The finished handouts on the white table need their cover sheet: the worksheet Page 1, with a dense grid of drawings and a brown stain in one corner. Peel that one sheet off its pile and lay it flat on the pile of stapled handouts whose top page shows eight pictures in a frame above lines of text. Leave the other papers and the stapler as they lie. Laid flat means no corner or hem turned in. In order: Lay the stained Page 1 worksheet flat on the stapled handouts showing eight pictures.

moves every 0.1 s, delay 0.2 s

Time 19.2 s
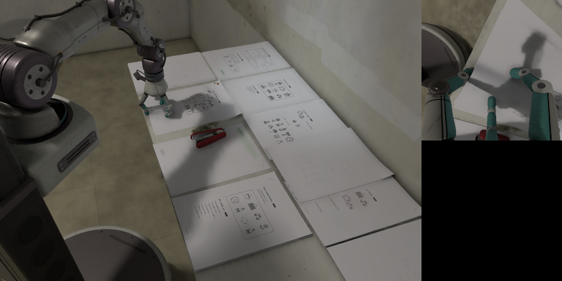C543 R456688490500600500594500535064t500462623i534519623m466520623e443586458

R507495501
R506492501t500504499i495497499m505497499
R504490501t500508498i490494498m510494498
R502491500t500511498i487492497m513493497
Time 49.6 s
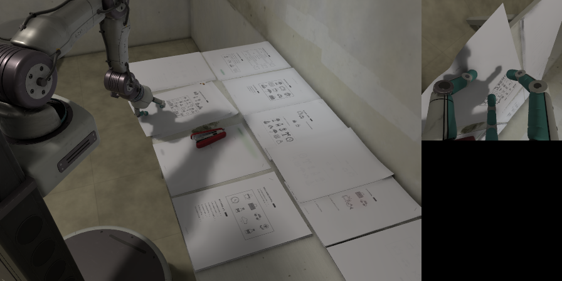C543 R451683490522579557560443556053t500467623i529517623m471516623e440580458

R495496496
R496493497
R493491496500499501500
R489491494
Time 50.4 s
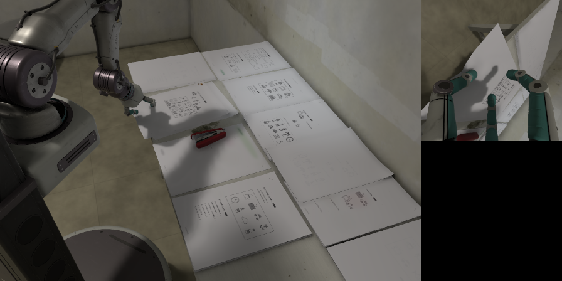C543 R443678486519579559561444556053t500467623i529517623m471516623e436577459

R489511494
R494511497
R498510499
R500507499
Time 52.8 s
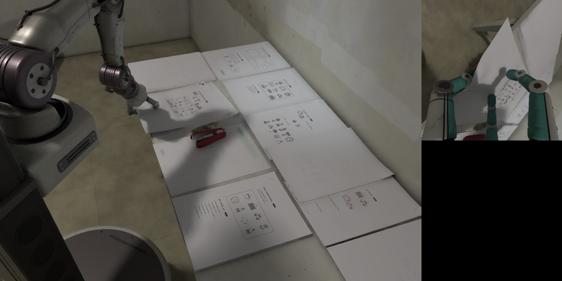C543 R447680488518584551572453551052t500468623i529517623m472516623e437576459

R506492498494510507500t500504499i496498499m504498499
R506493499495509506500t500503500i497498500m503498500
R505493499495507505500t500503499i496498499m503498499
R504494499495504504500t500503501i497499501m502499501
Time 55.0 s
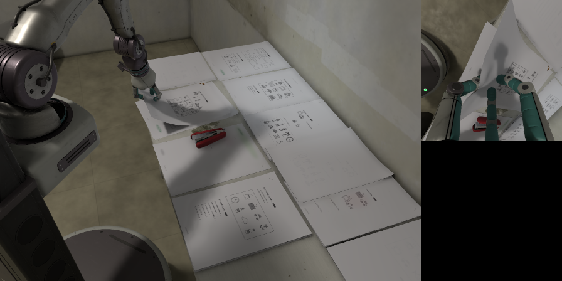C543 R452672488511595528589478541018t500484623i513508623m486508623e439564454

R504494500497500501500t500503499i496498499m503498499
R504494501497500501500t500504500i496498500m503498500
R503495501497500501500t500503501m502499501
R503496500497500501500t500503501i498499501m502499501
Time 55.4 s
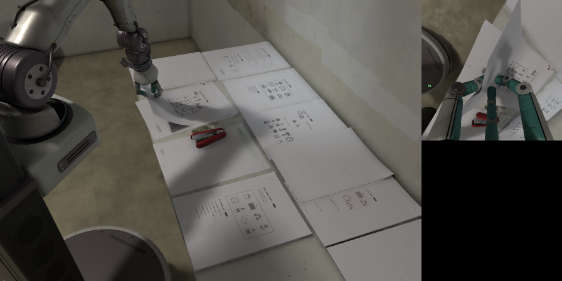C543 R453670488510597523589481542012t500487622i510506622m489506622e440562453

R503496500496500502500t500504501i497498501m503498501
R503496500t500505500i496498500m504498500
R503496500498500501500t500505500i496498500m504498500
R502496500498500501500t500506499i495497499m505497499
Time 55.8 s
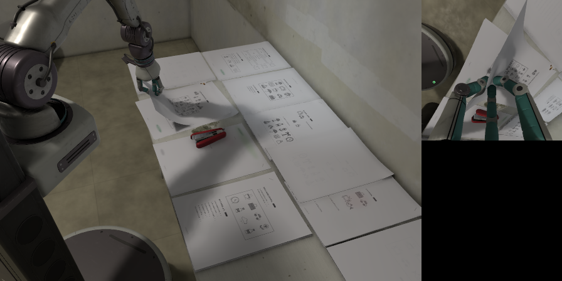C543 R455668489508598518589485543005t500491624i508505623m491505623e440562453

R502497500498500501500t500507499i494497499m506497499
R502498500498500501500t500503499i493496499m507496499
R502498499i492495501m508496498
Rt500506497i491495499m506497496
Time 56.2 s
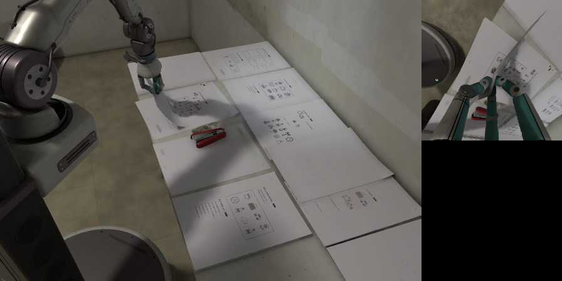C543 R455667489507599515589487543002t500494625i507504625m492505625e440561453

R501498499t500510495i491495493m509495494
hold
Rt500510496
hold
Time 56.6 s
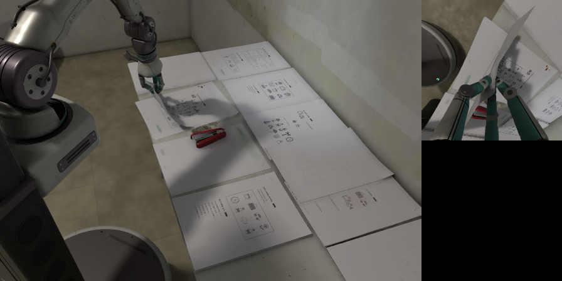C543 R456666489506599514589488543000t500493625i504502626m494504624e441561453

hold
hold
hold
hold
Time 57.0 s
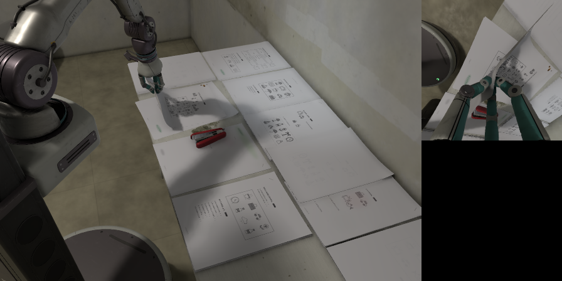C543 R456666489506599514589488543000t500493625i505503625m494504624e441561453

R503490500
R505478501
R508466502501500499500
R511459503502500499500
R514454504503500498500
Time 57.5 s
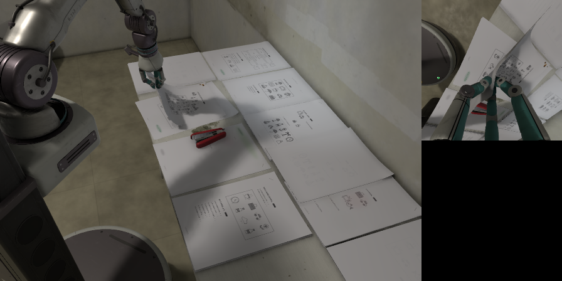C543 R457660490507599515589488543000t500493625i505503625m494504624e440558451

R517451505503500498500
R520451506503500498500
R521452505504500497500
R523453504505500496500
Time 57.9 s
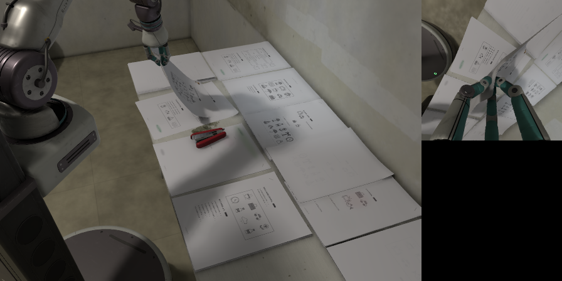C543 R463640493509598519589483543000t500493625i505503625m494504624e440547444

R526454503505500496500
R528455500505501495500i492496496
R530457495505501495500
R532463485504501494500
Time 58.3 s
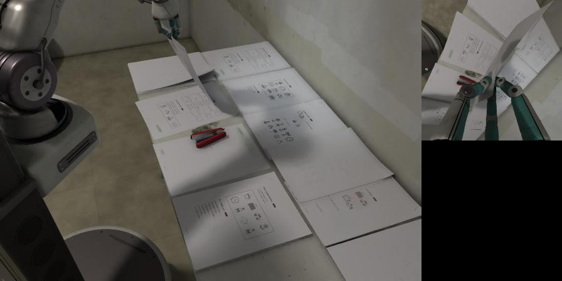C543 R474619495515596525588476541000t500493625i505503625m494504624e440539437

R534469475503501494500
R533477466501502495500
R533484460500503495500
R532490456499503496500
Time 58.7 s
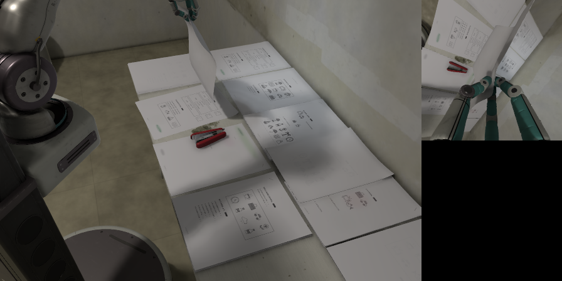C543 R487604488523593530586466538000t500493625i505503625m494504624e442533429

R531494454498503496500
R530496453497503497500
R530497453497503497500
R530499453497504497500
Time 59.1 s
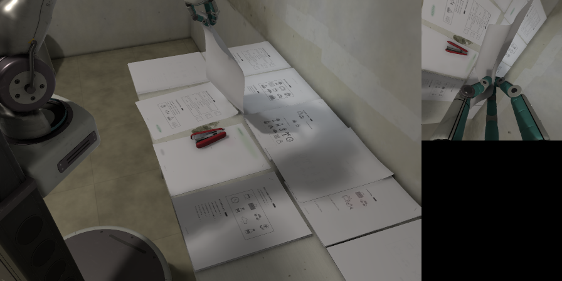C543 R500600470530591527585461535000t500493625i505503625m494504624e444528419

R529501452496504498500
R529502452496503498500
R530502453496503498500
R530503452496503498500
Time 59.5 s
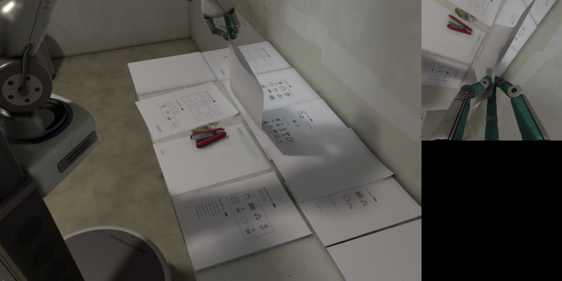C543 R513600451534591521586460532000t500493625i505503625m494504624e447527412

R529504452496503498500
R529505453496502499500
R529506453495502499500
R529507453496502499500
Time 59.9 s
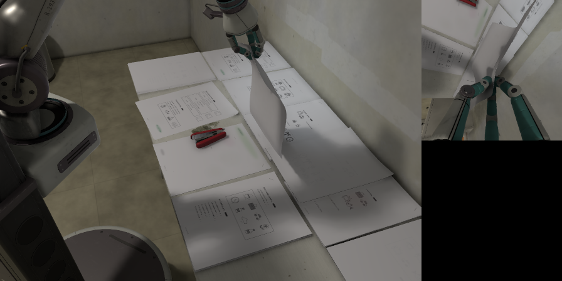C543 R525602432538591514586460531000t500493625i505503625m494504624e453529406

R529507454496502499500
R526507457496502500500
R523507463497501500500
R518506471497501500500
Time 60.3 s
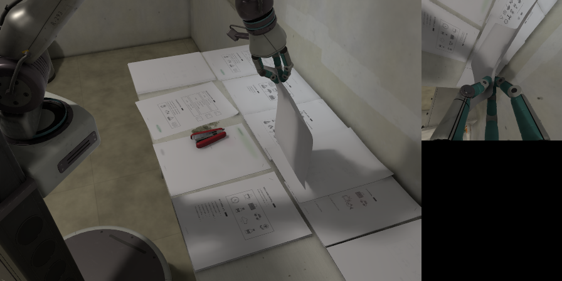C543 R538605413539592507587461531000t500493625i505503625m494504624e461534399

R512504479
R506502489
R502500496
hold
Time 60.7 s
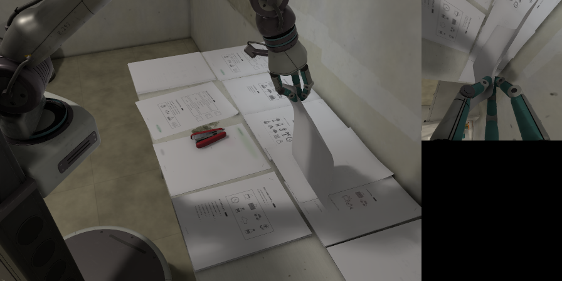C543 R545607402538592504587463532000t500493625i505503625m494504624e468539395

hold
hold
hold
R499500501
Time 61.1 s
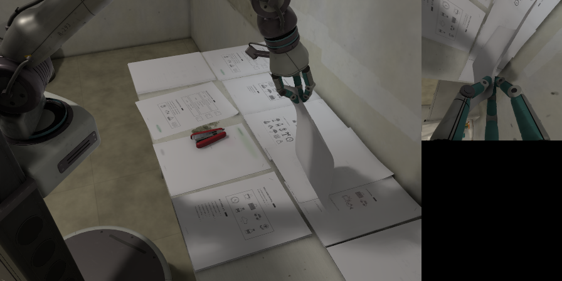C543 R545607402538592503587462532000t500493625i505503625m494504624e468540394

hold
hold
hold
hold
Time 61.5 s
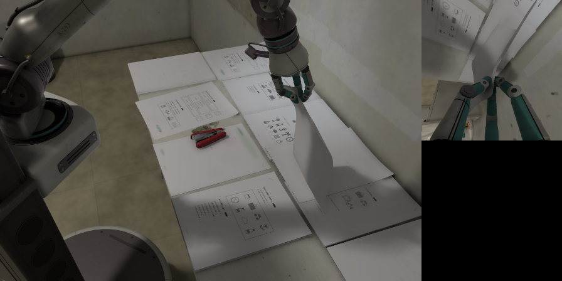C543 R545607402538592503587462532000t500493625i505503625m494504624e468540395

hold
hold
hold
hold
hold
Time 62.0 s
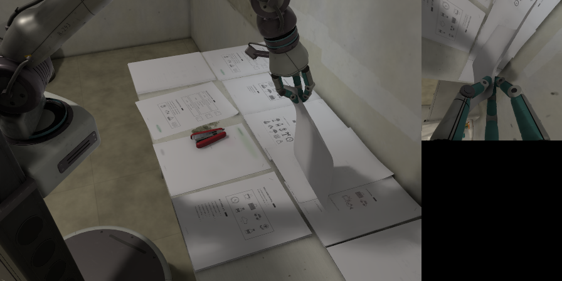C543 R545607402539592503587462532000t500493625i505503625m494504624e468540395

hold
R503507505500498498500
R507515511500497495500
R508523514500496494500
R506528514499495494500
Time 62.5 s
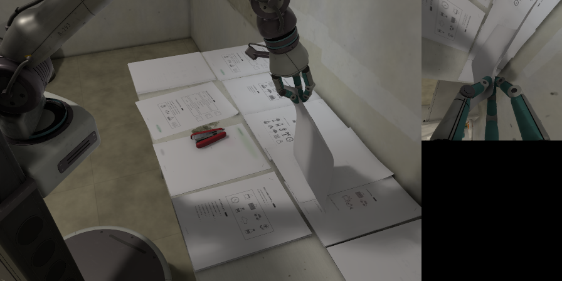C543 R546608403540592504586461533000t500493625i505503625m494504624e468540395

R498532508499496495500
R489531500499497496500
R480526493499498497500
R474521489498499498500
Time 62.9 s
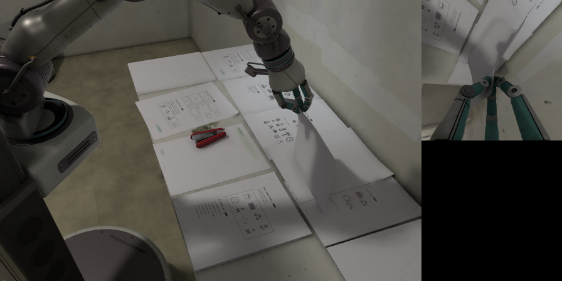C543 R548620407547588506581455538000t500493625i505503625m494504624e471544397

R471517486498499500500
R470516484498499501500
R472516483498499503500
R473517483497500505500
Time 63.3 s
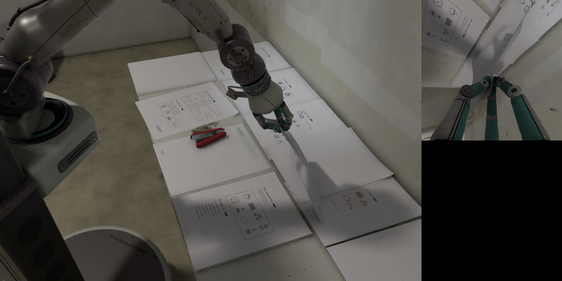C543 R538630403549587505578453541000t500493625i505503625m494504624e469541395

R474519483497499506500
R476520483497499507500
R478522483498500509500
R479524483498500511500
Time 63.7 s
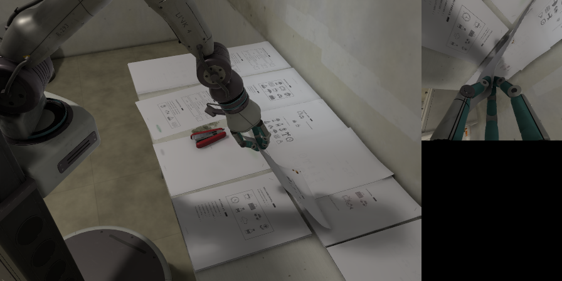C543 R526638396544590502580459544000t500493625i505503625m494504624e468540392

R480526484498499512500
R481528486499499512500
R483529487499500512500
R485530488500500512500
